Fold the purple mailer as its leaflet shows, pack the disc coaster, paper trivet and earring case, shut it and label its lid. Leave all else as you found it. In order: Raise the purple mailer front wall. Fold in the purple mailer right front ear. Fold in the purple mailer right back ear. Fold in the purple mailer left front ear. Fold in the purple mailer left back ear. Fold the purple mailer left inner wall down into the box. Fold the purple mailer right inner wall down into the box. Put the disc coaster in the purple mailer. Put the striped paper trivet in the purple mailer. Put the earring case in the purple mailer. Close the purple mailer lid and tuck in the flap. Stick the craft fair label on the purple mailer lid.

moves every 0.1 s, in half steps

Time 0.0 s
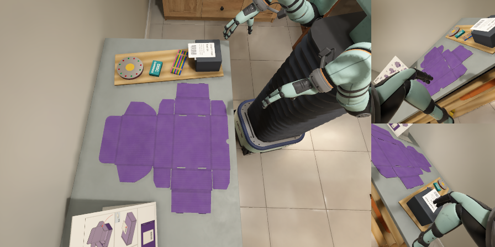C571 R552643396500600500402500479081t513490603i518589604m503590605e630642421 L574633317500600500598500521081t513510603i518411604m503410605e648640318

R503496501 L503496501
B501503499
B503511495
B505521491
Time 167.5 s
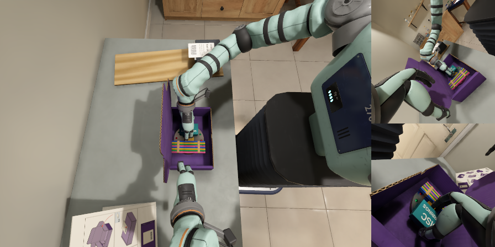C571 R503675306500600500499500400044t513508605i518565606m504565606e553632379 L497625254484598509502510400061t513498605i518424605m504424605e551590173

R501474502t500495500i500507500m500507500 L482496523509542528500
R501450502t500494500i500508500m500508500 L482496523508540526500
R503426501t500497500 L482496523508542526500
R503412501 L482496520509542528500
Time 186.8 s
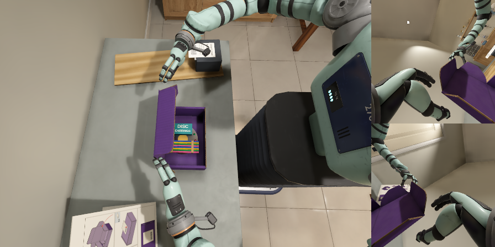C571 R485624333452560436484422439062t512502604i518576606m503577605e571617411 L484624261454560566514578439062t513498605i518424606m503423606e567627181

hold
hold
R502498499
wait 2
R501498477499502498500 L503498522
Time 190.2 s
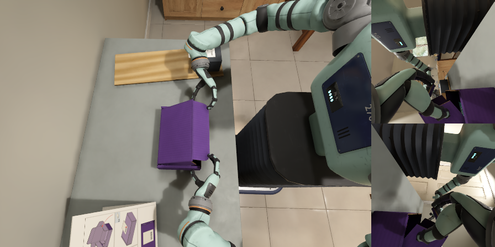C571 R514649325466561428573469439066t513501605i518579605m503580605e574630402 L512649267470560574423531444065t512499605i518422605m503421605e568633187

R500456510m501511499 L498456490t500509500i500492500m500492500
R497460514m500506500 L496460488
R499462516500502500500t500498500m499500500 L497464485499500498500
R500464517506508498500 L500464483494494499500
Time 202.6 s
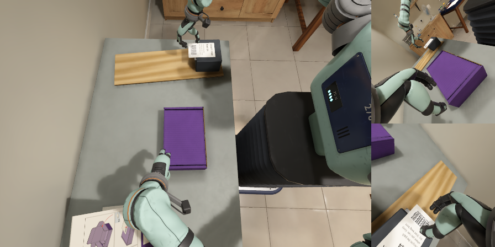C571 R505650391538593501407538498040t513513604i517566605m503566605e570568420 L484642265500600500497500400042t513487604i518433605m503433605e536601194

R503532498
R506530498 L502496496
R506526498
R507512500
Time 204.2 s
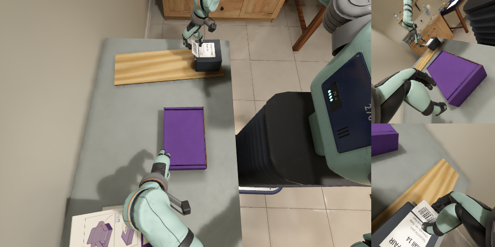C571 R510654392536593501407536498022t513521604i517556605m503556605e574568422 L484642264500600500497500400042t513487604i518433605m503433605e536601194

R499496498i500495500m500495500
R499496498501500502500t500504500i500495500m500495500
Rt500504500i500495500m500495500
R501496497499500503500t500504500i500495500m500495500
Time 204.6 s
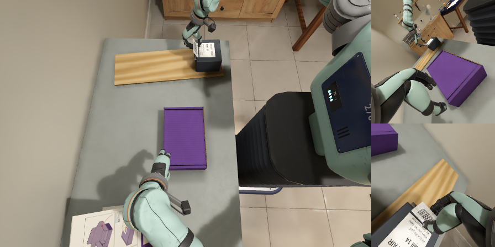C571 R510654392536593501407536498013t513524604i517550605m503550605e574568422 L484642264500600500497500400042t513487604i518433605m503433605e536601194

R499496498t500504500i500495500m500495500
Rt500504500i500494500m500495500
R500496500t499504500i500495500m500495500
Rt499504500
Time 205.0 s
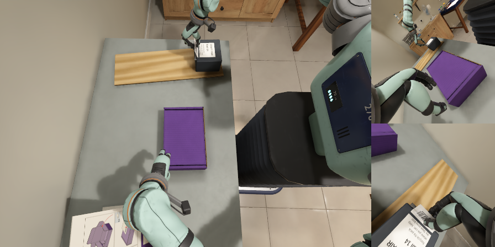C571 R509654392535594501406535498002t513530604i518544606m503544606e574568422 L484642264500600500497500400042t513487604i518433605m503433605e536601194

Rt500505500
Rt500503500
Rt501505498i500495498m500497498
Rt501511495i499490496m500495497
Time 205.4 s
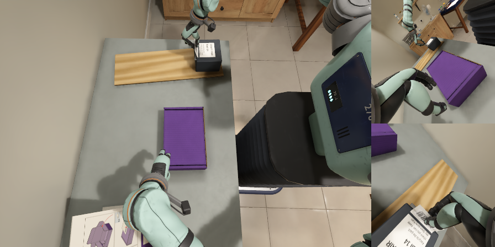C571 R509654392535594501406535498000t513532605i518543606m503543606e574568422 L484642264500600500497500400042t513487604i518433605m503433605e536601194

Rt502516493i499488495m501493496
hold
hold
Ri496491496m500496498
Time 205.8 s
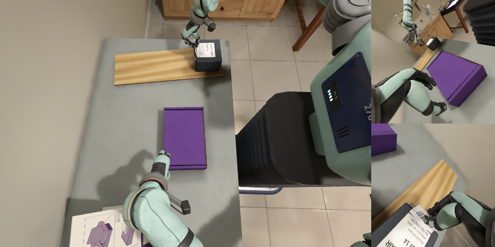C571 R509654392535594501406535498000t514532604i521539605m504540605e574568422 L484642265500600500497500400042t513487604i518433605m503433605e536601194

L503498498
R502496496
hold
R504492499
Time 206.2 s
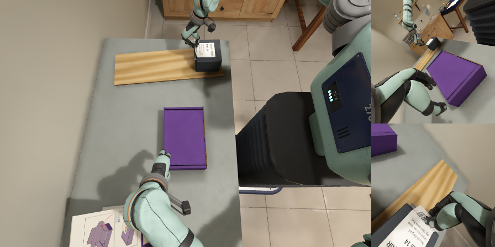C571 R509654392535594501406535498000t512532604i517540605m504541605e573568422 L484642264500600500497500400042t513487604i518433605m503433605e536601194

R509482499
R512476499
R512474499
R513474498
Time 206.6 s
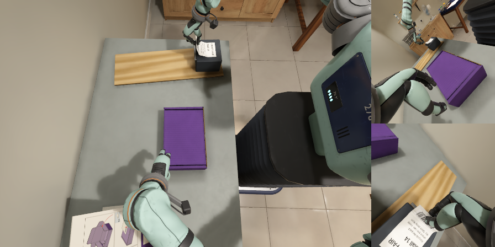C571 R510651392534594501406534498000t512532604i517540605m504541605e576566422 L484642265500600500497500400042t513487604i518433605m503433605e536601194

R514472500
R514470500
R516468499
R519466499
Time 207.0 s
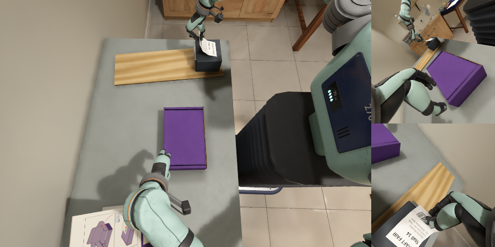C571 R513644392534594501406534498000t512532604i517540605m504541605e580563423 L484642265500600500497500400042t513487604i518433605m503433605e536601194

R520466498500500500500
R520464498
R522464500
R522462500
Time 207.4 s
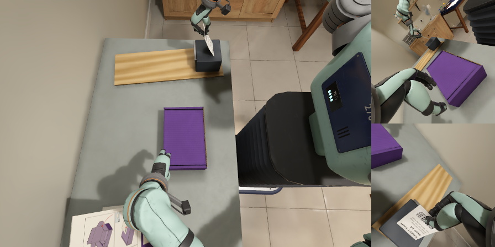C571 R517638392534594501406534498000t512532604i517540605m504541605e586560424 L484642265500600500497500400042t513487604i518433605m503433605e536601194

R520458501500500500500
R519454499
R516452499
R512460499
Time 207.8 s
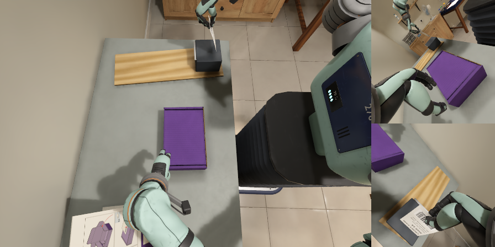C571 R521627392534594501406534498000t512532604i517540605m504541605e593557424 L484642265500600500497500400042t513487604i518433605m503433605e536601194

R506480498
hold
hold
hold
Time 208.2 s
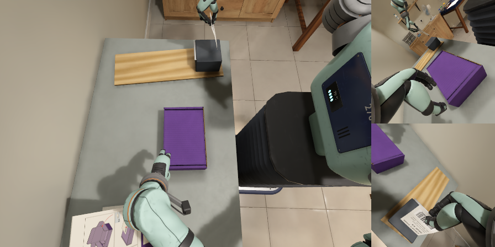C571 R522625392534594501406534498000t512532604i517540605m504541605e594557423 L484642265500600500497500400042t513487604i518433605m503433605e536601194

R499500474498474501500 L524496496500494500500
R495502450499450503500 L541496493500492500500
R493502441499442503500 L530498494
R492504440499440503500 L512498496502498499500
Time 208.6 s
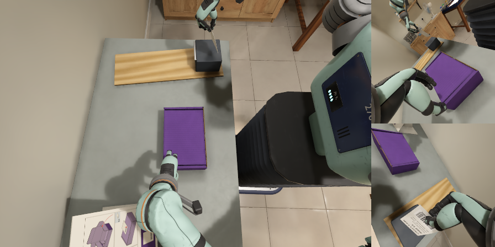C571 R521626384531594511411533470000t512532604i517540605m504541605e589558423 L490642264499600500500500400042t513487604i518433605m503433605e539602189

R492504442498442501500
R493504444498442501500e454504490 L500498500
R494504443498442501500
R494500443499442503500
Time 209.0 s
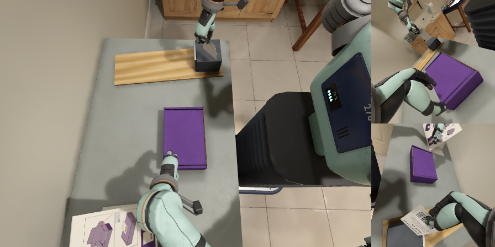C571 R518628371523595523433532433000t512532604i517540605m504541605e578559421 L490642264500600500501500400042t513487604i518433605m503433605e539602189

R494498443503442501500
R494500443506442498500
R492500442506442498500
R493498444506442498500
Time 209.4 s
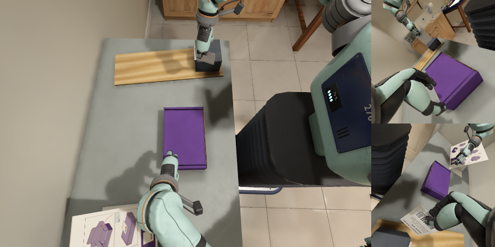C571 R516628361512594532465535413000t512532604i517540605m504541605e565562417 L490642264500600500501500400042t513487604i518433605m503433605e539602189

R496496445506444498500
R496496445506444498500
R496498445507442500500
R496498445507442503500
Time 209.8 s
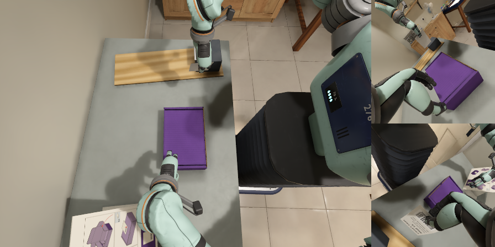C571 R513628347495592540511540409000t512532604i517540605m504541605e552564409 L490642264500600500501500400042t513487604i518433605m503433605e539602189

R496498445505442504500
R495498447505442504500
R495498447506442505500e455504449
R495498447506442505500
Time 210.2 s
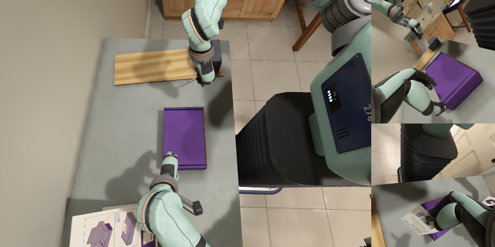C571 R511628336477590538544544422000t512532604i517540605m504541605e541566398 L490642264500600500501500400042t513487604i518433605m503433605e539602189

R495500447508442504500
R496504449507444507500
R496508449510448515500
R498512448513450522500
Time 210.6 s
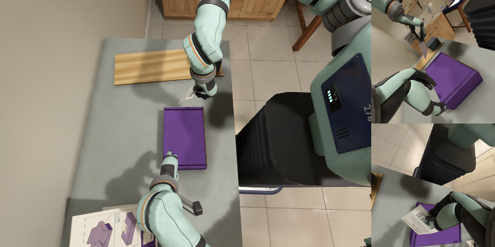C571 R508630323455585528572553455000t512532604i517540605m504541605e533568386 L490642264500600500501500400042t513487604i518433605m503433605e539602189

R498516448515454529500
R496518449516456533500
R496520449517454535500
R497522451517454535500
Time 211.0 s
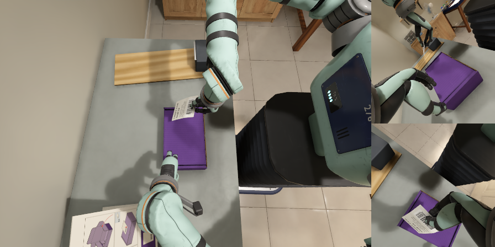C571 R506634311429568516567573489000t512532604i517540605m504541605e527571373 L490642264500600500501500400042t513487604i518433605m503433605e539602189

R497524451514456534500
R498522455513458532500
R500512476509474520500
R501502494
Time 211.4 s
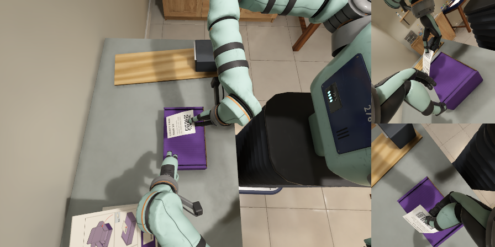C571 R505638301413550500550586514000t512532604i517540605m504541605e525575363 L490642263500600500501500400042t513487604i518433605m503433605e539602189

hold
hold
hold
hold
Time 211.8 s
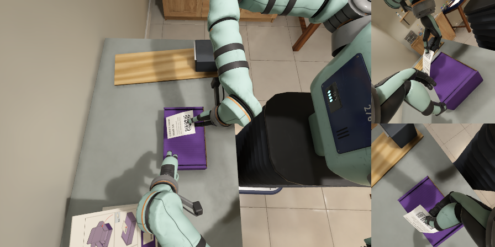C571 R504638301413550500549586514000t512532604i517540605m504541605e525575363 L490642264500600500501500400042t513487604i518433605m503433605e539602189

R502498503
R503498505 L501496502
hold
hold
R501496502
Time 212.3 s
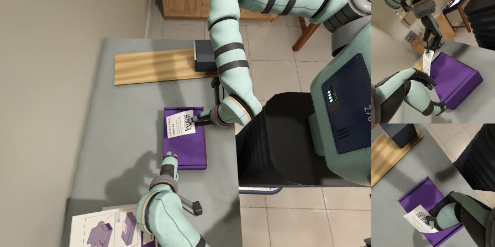C571 R505638301413550500549586514000t512532604i517540605m504541605e525575364 L490642264500600500501500400042t513487604i518433605m503433605e539602189

hold
R503502501497500499500
R504510502490504500500
R504516502486506500500
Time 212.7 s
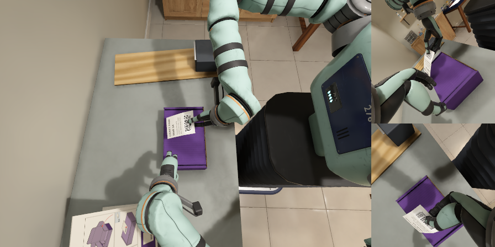C571 R505640301413550499550586509000t512532604i517540605m504541605e525577365 L490642263500600500501500400042t513487604i518433605m503433605e539602189

R507518503486508500500
R507518503486508500500t503516493i500491496m500496498
R504520502486506500500
R504514502487506499500
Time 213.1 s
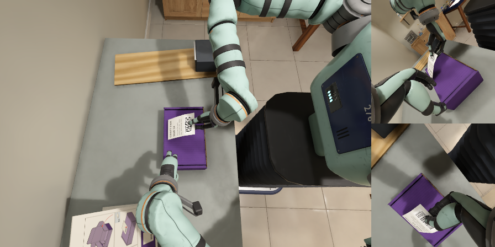C571 R505644301413550498550587498000t513533604i518541605m504541605e526583369 L490642264500600500501500400042t513487604i518433605m503433605e539602189

Rt503515494i499492496
hold
hold
hold
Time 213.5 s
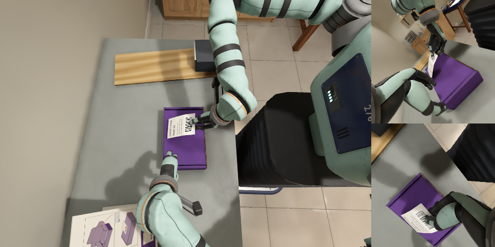C571 R505645301414550498550586495000t514533604i519541605m504542605e526584370 L490642264500600500501500400042t513487604i518433605m503433605e539602189

hold
R504502502498496501500
R506508501497494499500
R506510501497494499500
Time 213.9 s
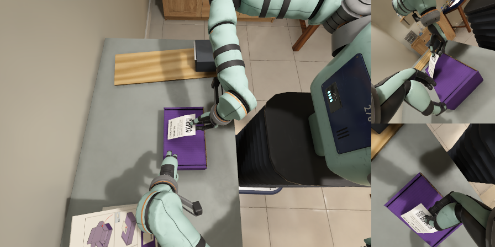C571 R506647301414550495550586496000t514533604i519541605m504542605e527585371 L490642264500600500501500400042t513487604i518433605m503433605e539602189

R506510501497494499500
R506514501
R508518502 L503498508
R510520500 L502506542
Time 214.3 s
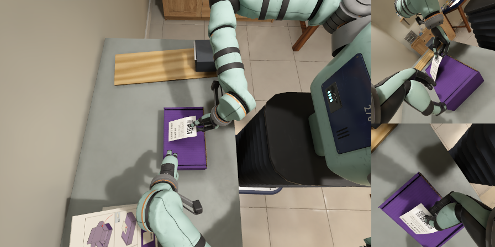C571 R507651301414550493551586496000t514533604i519541605m504542605e527588372 L490642265500600500501500400042t513487604i518433605m503433605e538602190

R513520501 L500514578
R512520504 L500516595
R511520502 L500516598
R508518502 L501516597
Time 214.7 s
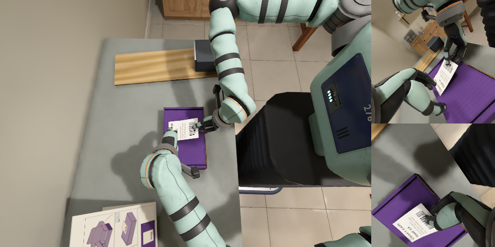C571 R509655301414550493551586496000t514533604i519541605m504542605e528592371 L489646283501600500501500400042t513488604i518433605m503433605e532605203

R508514502 L501516592499498503500
R506508501 L502520577
L503528557
L503536529
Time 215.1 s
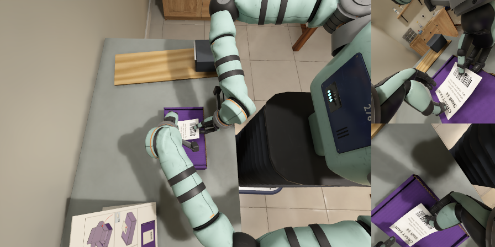C571 R509658301414550493551586496000t514533604i519541605m504542605e528594371 L489653301500600499501499400042t513488604i518433605m503433605e528608217

L506540508
L506524501
hold
L502498499
hold
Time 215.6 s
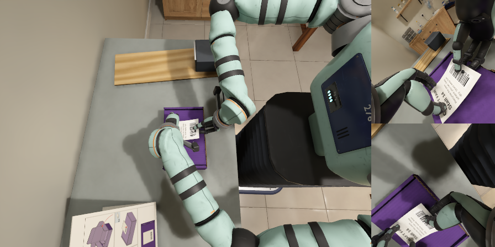C571 R509658301414550493551586496000t514533604i519541605m504542605e528594371 L490658301500600500501500400042t513488604i518433605m503433605e529611218

hold
L502504499
L502510499
L503512501
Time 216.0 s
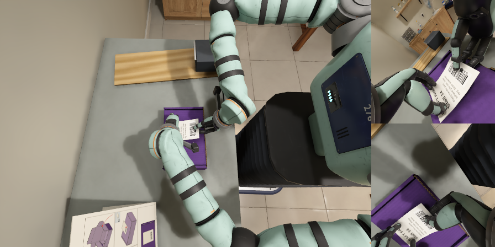C571 R509658301414550493551586496000t514533604i519541605m504542605e528594371 L489660301500600500502500400042t513488604i518433605m503433605e530612219

L503510501
L503506501
hold
hold
Lm500500501
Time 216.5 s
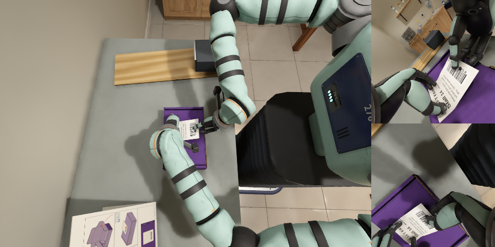C571 R509658301414550493551586496000t514533604i519541605m504542605e528594371 L490661301499600500502500400042t513488604i518434605m503433605e530613219

L502504499
Rt502514494i497491496m500494497 L502506499
L502508499t500500501
hold
Rt503514495i500489496 L502510499
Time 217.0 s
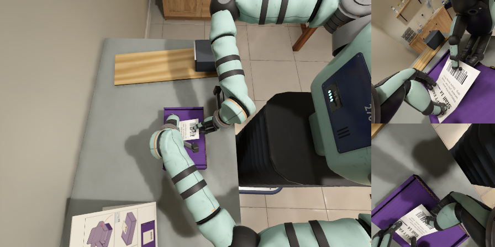C571 R509658302414550493551586496000t512533603i516541605m503542606e528594371 L490661301499600500502500400042t513488605i518434605m503434605e530613219

hold
hold
hold
Ri499492496m501495497 Lm500499501
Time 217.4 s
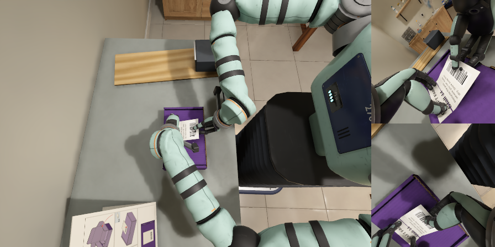C571 R510658301414550493551586496000t513532604i518540605m503541605e528594371 L490661301499600500502500400042t513488605i518434605m503434605e530613219

hold
hold
R503496501t501508497i499496498m500497498
R501494502t500499500i499500500m500499500 L502508499t499500500
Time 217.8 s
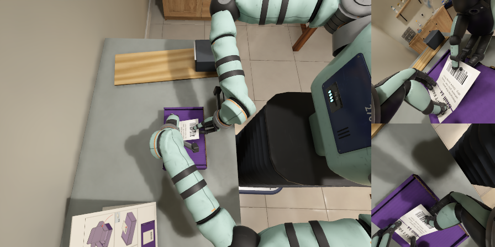C571 R509658301414550493551586496000t513533604i519541605m503542606e528594371 L490661301499600500502500400042t513488605i518434605m504434605e530613219

Rm500501500 Lm500498501
R503494501t500498500i500501501m500501500 Lt499500499
Rt500498500i500502501m500502500
R500494500t500497500i500502500m500502499
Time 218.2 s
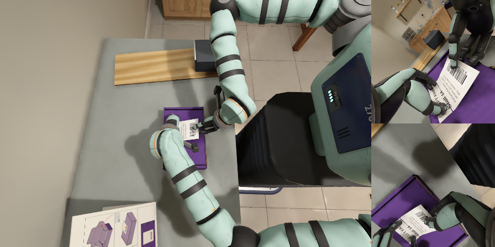C571 R510657301414550493551586496000t513531604i518542606m503544606e528594371 L490661301499600500502500400042t513488604i518434605m504434605e530613219

R500494500t500492500i500514500m500510499
Ri499513498 L502508499
Rt500497500i500516497 L502510499m500497502
R503496501i499508498m500503500
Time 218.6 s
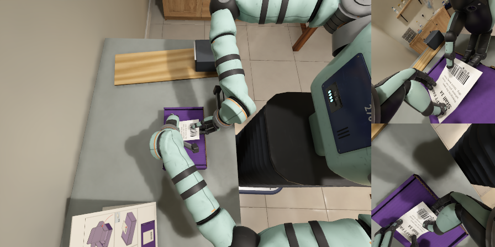C571 R509657301414550493551586496018t513524604i518555604m503553605e528593371 L490661301499600501502501400042t513489604i518434605m504434605e530613219

Ri500501501 Lt499499501i500499500
Ri500496502
R503498501t500499500i500497501m500502499
R513496501 Lm499496502
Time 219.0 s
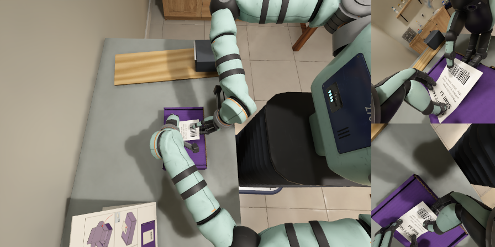C571 R509656301414550493551586496018t513524604i518555605m503555605e528593371 L490661301499600500502500400042t513488605i518433605m504434605e530613219

R523494501501500497500 Lt499499500
R530492501500500493500 Li500501500
R532490500t500496500i500503500m500502500 L502510496
R534488500500500493500t500491500i500510499m500508500 L501508497
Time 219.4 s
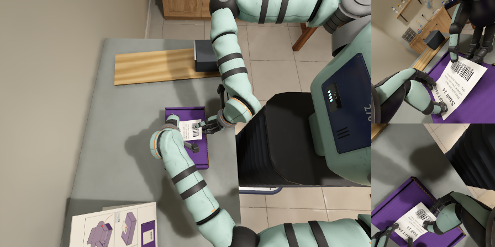C571 R514656302415552493553585496021t513523604i518556605m503557605e528592371 L490661301499600500501500400042t513488605i518433605m503433605e530613219

R534484500502500492500t500490500i500511499m500509500e499494498 Lm499496501
R532478500500500486500i500507500
R532472500501500480500
R520480501500500486500 L500510500m500497501
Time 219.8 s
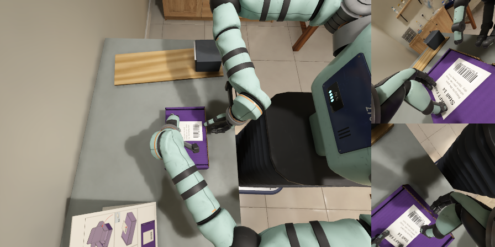C571 R522651301421561493561579496040t513514604i518566605m503566605e527589371 L490661301499600500502500400042t513487605i518434605m503433605e530613219

R506492501 Lt499500499
L502510499
R500498500
hold
